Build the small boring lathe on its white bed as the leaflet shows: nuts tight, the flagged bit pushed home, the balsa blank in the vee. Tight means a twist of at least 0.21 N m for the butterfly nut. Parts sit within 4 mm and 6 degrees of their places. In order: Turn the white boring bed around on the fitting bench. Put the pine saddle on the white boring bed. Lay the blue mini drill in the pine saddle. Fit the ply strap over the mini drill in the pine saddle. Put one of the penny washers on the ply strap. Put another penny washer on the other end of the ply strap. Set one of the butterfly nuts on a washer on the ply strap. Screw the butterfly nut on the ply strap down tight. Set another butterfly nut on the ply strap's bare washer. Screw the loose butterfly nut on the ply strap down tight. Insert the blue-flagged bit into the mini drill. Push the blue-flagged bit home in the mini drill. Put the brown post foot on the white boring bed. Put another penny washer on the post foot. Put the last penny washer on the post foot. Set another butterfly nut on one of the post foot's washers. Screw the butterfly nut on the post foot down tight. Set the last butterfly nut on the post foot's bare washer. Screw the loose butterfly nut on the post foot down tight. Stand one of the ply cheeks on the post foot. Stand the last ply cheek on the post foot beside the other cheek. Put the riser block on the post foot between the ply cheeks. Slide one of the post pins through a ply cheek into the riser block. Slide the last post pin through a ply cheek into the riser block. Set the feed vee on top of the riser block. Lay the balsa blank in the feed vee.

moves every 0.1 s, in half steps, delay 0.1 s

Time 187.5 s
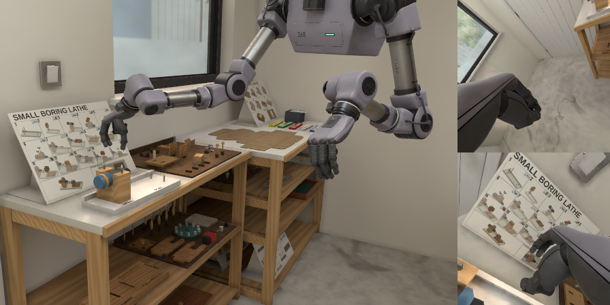C514 R410586587501600505415498553053t515513624i524580625m505580625r489540566l473538559e504537609 L560572485512599488585496552000t515459624i521449625m505450625r489449622l471448609e635551549

R523522609496532506500
R521522611499534508500
R521522611499534508500
R523522611498534506500
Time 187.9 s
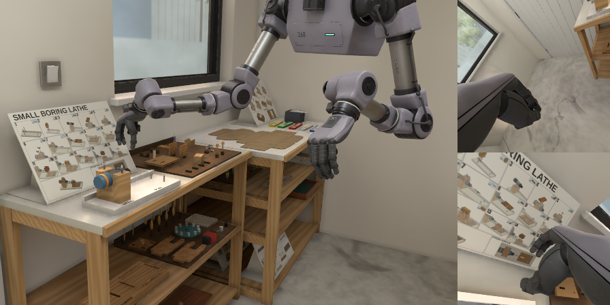C514 R414590610497600503430495571053t515513624i524580625m505580625r489540566l473538559e509545623 L560572485512599488585496552000t515459624i521449625m505450625r489449622l471448609e636551549

R523520609498532506500
R523522611498534506500
R523522611499534508500
R521522609499534508500
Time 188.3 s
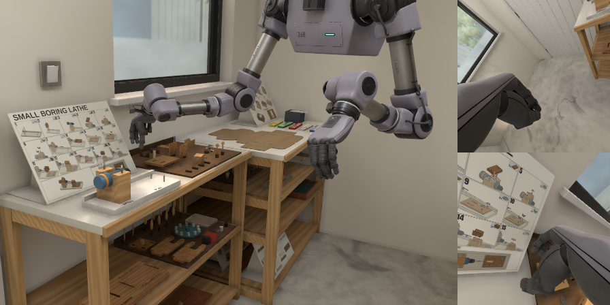C514 R419595633492600503450494586053t515513624i524580625m505580625r489540566l473538559e512548639 L560572485512599488585496552000t515459624i521449625m505450625r489449622l471448609e636551549

R523522609498532506500
R523522611498534506500
R523520607496532506500
R523520607496534506500
